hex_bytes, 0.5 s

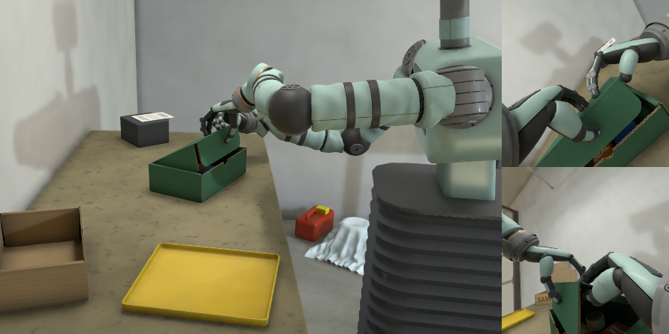R -55 397 1408, -14 20 -97, -83 -56 0, 1, tips -2 33 101, 16 43 103, 4 51 105. L -65 407 1366, -17 98 9, 87 19 -45, 42, tips 12 -17 105, 18 -71 105, 3 -73 105. Base. Camera 537, 1 34 94, 100 -4 0

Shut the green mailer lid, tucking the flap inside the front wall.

800800800800800800FFF8008008008008008008008008008008008008008008005717F788D80380179A8028007D8801800800800
